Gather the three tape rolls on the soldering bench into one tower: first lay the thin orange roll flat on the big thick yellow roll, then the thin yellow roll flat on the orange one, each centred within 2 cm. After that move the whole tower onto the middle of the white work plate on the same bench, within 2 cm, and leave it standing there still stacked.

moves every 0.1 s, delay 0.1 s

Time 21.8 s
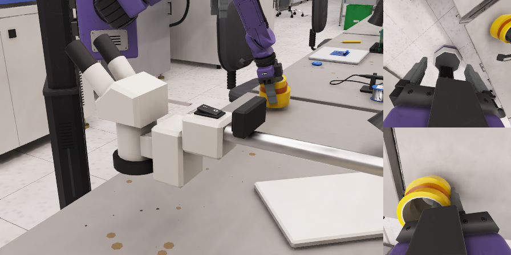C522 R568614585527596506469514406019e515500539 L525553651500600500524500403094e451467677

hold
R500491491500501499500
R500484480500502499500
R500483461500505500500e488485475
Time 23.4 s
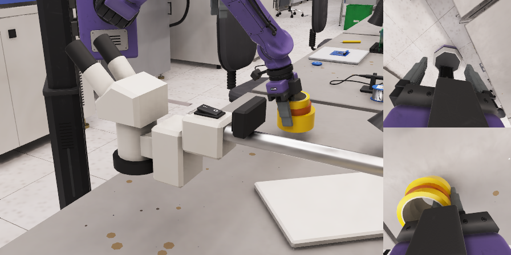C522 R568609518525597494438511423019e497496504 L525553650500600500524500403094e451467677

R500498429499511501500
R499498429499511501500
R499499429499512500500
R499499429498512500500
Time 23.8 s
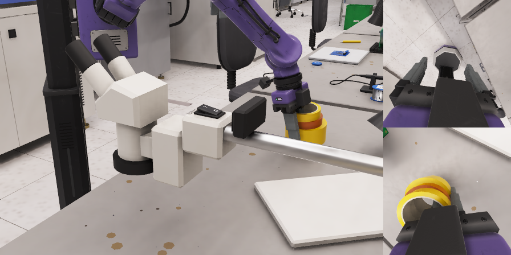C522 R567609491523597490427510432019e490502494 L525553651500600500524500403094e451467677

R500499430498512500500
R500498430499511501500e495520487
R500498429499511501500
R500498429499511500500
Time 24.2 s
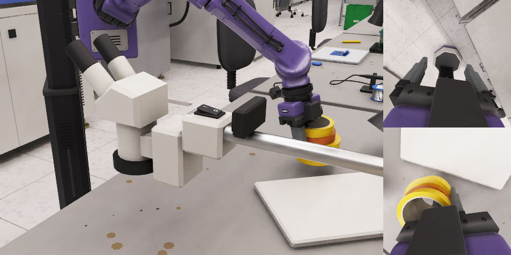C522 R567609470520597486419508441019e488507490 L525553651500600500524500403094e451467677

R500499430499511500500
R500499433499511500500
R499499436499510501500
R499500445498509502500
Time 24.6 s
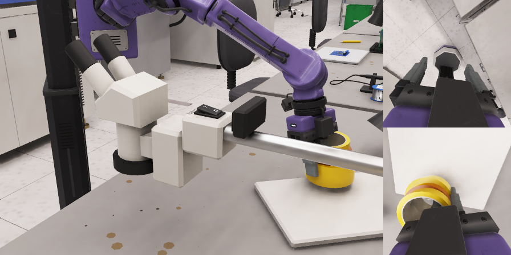C522 R567609447517597483413507452019e488516487 L525553650500600500524500403094e451467677

R500503455497507503500
R501508471497505503500
R501512485497502503500
R501510496
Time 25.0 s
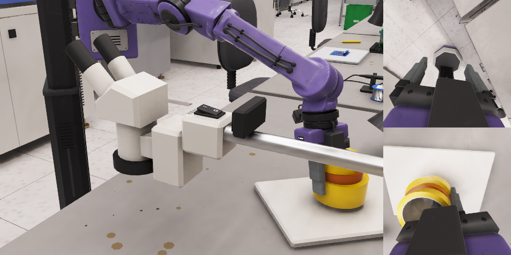C522 R566611432511597480409502459019e496528490 L525553650500600500524500403094e451467677

R501505500499500501500
hold
hold
hold
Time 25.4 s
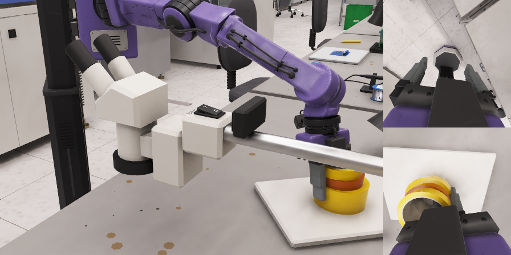C522 R566613431510597478409500459019e498532492 L525553651500600500524500403094e451467677

hold
hold
R499501500499500500532
hold
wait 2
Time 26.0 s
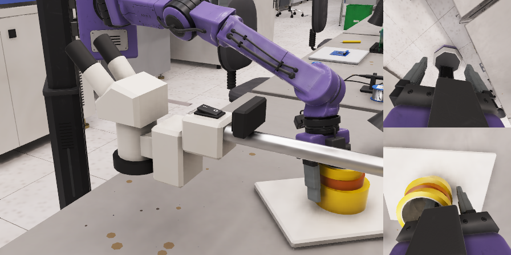C522 R566613431510597478409500460051e498531492 L525553651500600500524500403094e451467677

R500493501
R499482504
R497467508
R495453511e481457490
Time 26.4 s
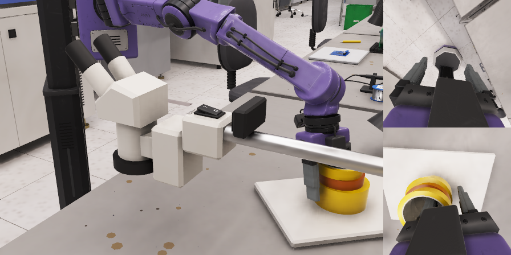C522 R566611432510597478409500459051e497529491 L525553651500600500524500403094e451467677

R492445515e477451492
R487443520e474447495
R479450525500500501500e470445499
R469462532e467441505
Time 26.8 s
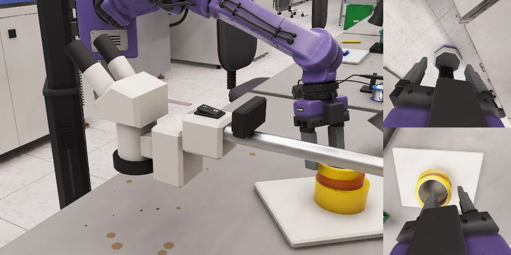C522 R564595436511597478409501459051e490514488 L525553651500600500524500403094e451467677

R464473533e471443512
R465482531e477450517
R473488522e486464517
R484494513e494480511
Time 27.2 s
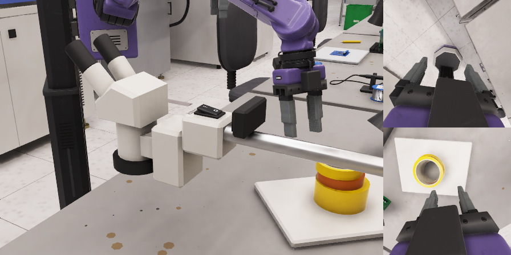C522 R554584447511597477409501459051e479495491 L525553651500600500524500403094e451467677

Re499492505
hold
R500501500
hold
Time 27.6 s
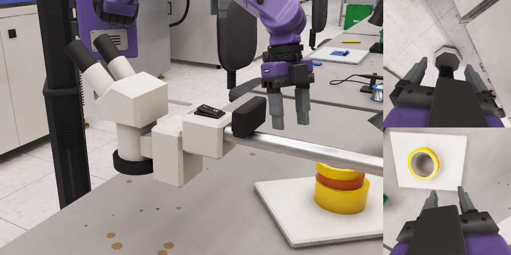C522 R550582450510597477409500459051e478490494 L525553651500600500524500403094e451467677

hold
hold
hold
hold
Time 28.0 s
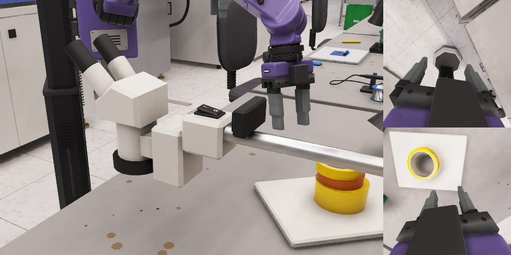C522 R550582450510597478409500459051e478490494 L525553651500600500524500403094e451467677

hold
hold
hold
hold
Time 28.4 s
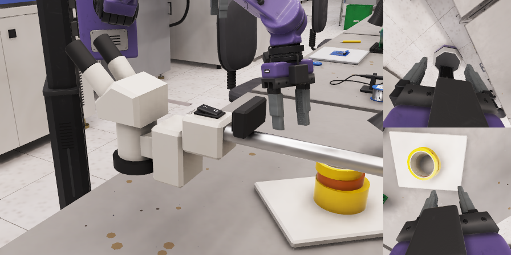C522 R550583450510597478409500459051e478490494 L525553651500600500524500403094e451467677

done
